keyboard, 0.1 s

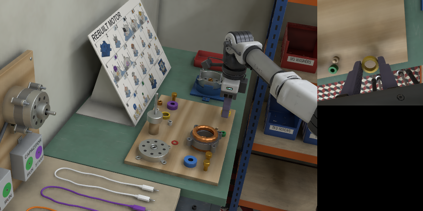R 261 688 1112, 0 100 0, 26 0 96, 29. Camera 737, 4 53 85, 100 -8 0

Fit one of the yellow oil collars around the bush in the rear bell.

> a2 r18 w12 x4
